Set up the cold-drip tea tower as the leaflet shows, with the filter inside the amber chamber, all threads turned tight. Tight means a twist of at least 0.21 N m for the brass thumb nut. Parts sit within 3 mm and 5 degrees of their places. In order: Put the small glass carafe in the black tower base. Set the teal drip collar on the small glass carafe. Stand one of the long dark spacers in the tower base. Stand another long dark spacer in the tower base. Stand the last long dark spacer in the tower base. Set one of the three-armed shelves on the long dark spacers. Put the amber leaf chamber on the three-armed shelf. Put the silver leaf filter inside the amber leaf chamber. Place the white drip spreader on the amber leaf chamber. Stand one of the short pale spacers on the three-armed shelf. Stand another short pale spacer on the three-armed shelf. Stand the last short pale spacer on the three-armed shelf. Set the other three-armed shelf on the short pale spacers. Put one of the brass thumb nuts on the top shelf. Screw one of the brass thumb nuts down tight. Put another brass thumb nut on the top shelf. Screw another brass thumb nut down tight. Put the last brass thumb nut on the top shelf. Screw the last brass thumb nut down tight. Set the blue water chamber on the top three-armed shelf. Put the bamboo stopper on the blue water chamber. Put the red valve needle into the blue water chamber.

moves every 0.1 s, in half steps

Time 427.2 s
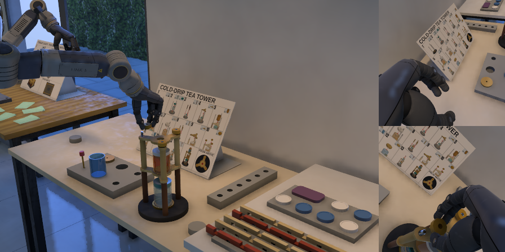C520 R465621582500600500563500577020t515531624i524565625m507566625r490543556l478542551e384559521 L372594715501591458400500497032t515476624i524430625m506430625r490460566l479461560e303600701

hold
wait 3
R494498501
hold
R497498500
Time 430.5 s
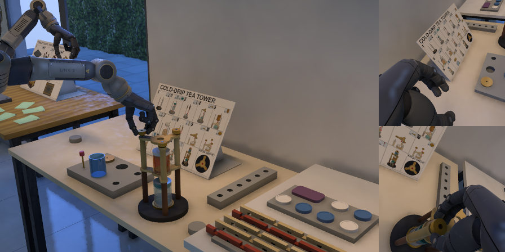C520 R461626582500600500591500541019t515530624i524564625m506565625r490543556l478542551e378563520 L372594715501591458400500497032t515476624i524430625m506430625r490460566l479461560e303600701

R498500499500578500500
R500500497500586500500
R500500497500596500500
R500500497500604500500e545558571
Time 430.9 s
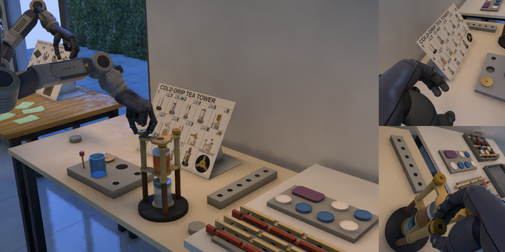C520 R461626582500600501597500475020t515530624i524564625m506565625r490543556l478542551e379577529 L372594715501591458400500497032t515476624i524430625m506430625r490460566l479461560e303600701

R501500496499608502500
R499500494497610500500e570528584
R497500493498610499500
R496500495500594500500e560506575
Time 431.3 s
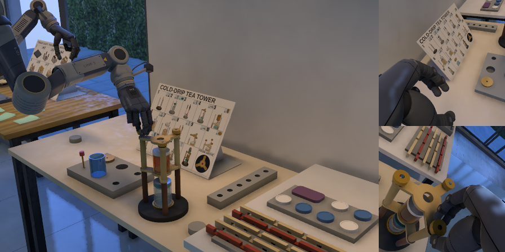C520 R461626582501600501549500413020t515529624i524563624m506564625r490543556l478542551e392585547 L372594715501591458400500497032t515476624i524430625m506430625r490460566l479461560e303600701

R496500495499554502500
R496500495
hold
hold
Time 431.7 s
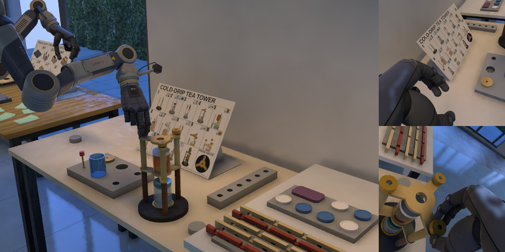C520 R461626582501600500535500406020t515529624i524563624m506564625r490543556l478542551e396585552 L372594715501591458400500497032t515476624i524430625m506430625r490460566l479461560e303600701

R496498495500494500500t500509498i499498500m500497499
R498496496500482500500t500502500i500499500m500499500
R499496494499446502500t500499500i500501500m500501500
R499496494499408502500t499498500i500502500m500503500e449488430
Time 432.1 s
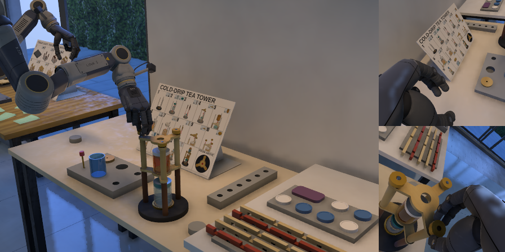C520 R461626582500600499560499420023t517526625i524564625m506564625r490543556l478542551e393585548 L372594715501590457400500497032t515476624i524430625m506430625r490460566l479461560e303600701

R497498498502392501500t499498499i500504500m500505500
R496498499502388501500i500502500m500503500e434468416
R498498503500386500500
R498500503500388500500t500499500i500501500m500501500r500499502l501498502e456440427
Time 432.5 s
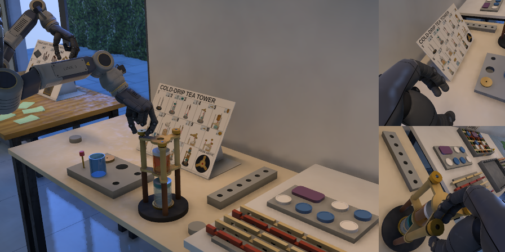C520 R461626582499600499599501489028t515525624i524567625m506568625r490543556l478542551e380578531 L372594714501591458400500497032t515476624i524430625m506430625r490460566l479461560e303600701

R497500505503400500500
R496498502503414500500i500502500r500498506l500498505e495426452
R496496499503420500500r500499504
R497494498503426500500i500502501
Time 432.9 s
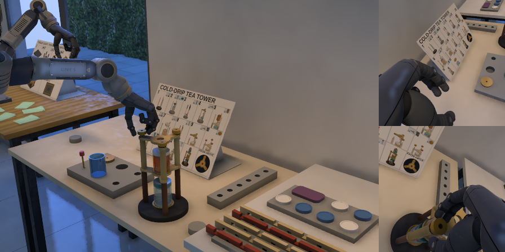C520 R461626582498600499586502551030t515524624i524568625m506569625r490541561l478539556e379563520 L372594715501591458400500497032t515476624i524430625m506430625r490460566l479461560e303600701

R500494497502430497500r500500502l500500502
R500496500502430497500
R500496500501424498500r500500502l501500502
R497496500503418500500r500500502
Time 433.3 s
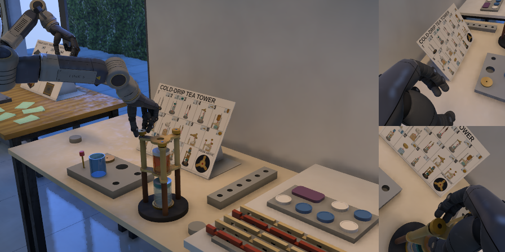C520 R461626582500600499547501589030t515524624i524570626m506569625r490541563l479539558e383561522 L372594715501591458400500497032t515476624i524430625m506430625r490460566l479461560e303600701

R497498500503412500500l501500502
R496500502500402500500r500500502e577492550
R496498502498392499500l500500501
R497496500498390499500r500499501
